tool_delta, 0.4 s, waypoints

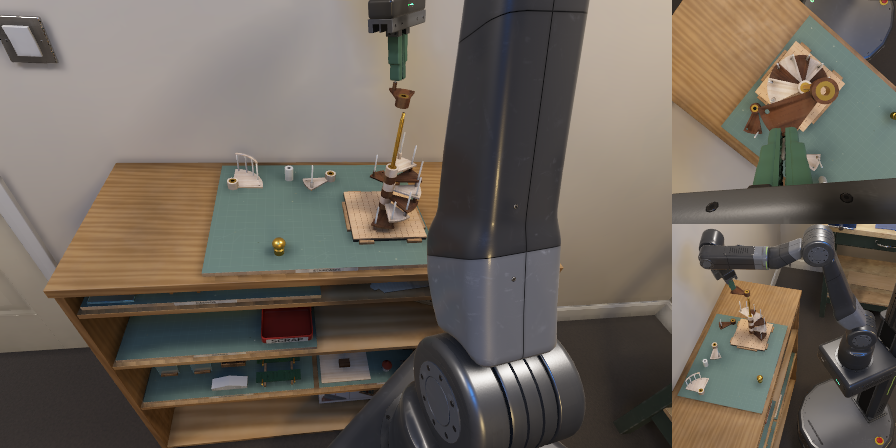R 130 242 685, 17 98 -14, -62 0 -78, 3. Base. Camera 1409, 5 67 74, 100 -7 0

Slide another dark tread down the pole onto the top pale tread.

R502497512500500500497 B500500500
